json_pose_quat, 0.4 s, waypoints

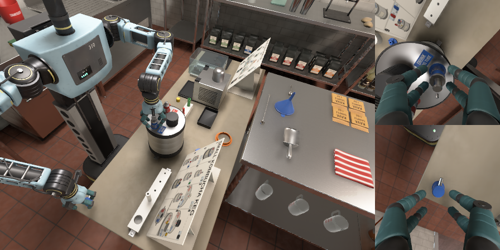R 334 -430 839, 0 0 -100, 88 48 0, 42, tips 19 -29 131, 19 29 131, -19 29 131, -19 -29 131. L 451 -36 1017, -1 0 -100, -81 -59 0, 36, tips 19 26 131, 19 -26 131, -19 -25 131, -19 25 131. Base. Camera 780 -489 1682, -22 59 -78, 90 42 7
{"right": {"position": [0.334, -0.430, 0.839], "rotation": [0.002, -0.511, -0.860, -0.001], "gripper": 0.042, "thumb": [0.019, -0.029, 0.131], "index": [0.019, 0.029, 0.131], "middle": [-0.019, 0.029, 0.131], "ring": [-0.019, -0.029, 0.131]}, "left": {"position": [0.451, -0.036, 1.017], "rotation": [0.000, -0.891, 0.455, 0.003], "gripper": 0.036, "thumb": [0.019, 0.026, 0.131], "index": [0.019, -0.026, 0.131], "middle": [-0.019, -0.025, 0.131], "ring": [-0.019, 0.025, 0.131]}, "base": [0.000, 0.000, 0.000]}

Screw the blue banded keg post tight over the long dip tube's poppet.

{"right": {"middle": [-0.019, 0.028, 0.131]}, "left": {"position": [0.433, -0.035, 1.017], "rotation": [0.001, -1.000, 0.026, 0.002], "thumb": [0.019, 0.027, 0.131], "middle": [-0.019, -0.026, 0.131]}}
